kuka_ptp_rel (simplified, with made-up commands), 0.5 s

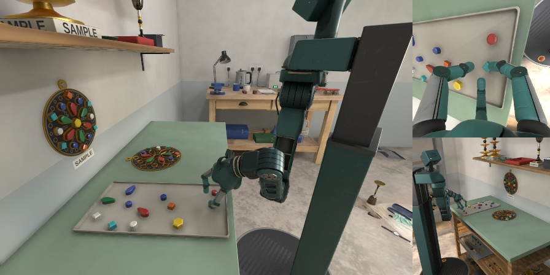R joints -103 20 126 -78 -111 -142, 171 347 55, 43 8 -90, -89 -15 -44, 32, tips 0 -24 152, 21 12 153, -22 12 152. Torso joints 511. Base. Camera -153 714 478, 63 -66 -40, -72 -69 0

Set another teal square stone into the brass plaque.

PTP_REL {A1 -0.20, A2 -0.38, A3 -0.33, A4 0.21, A5 0.07, A6 0.37}
GRIP(32.8)
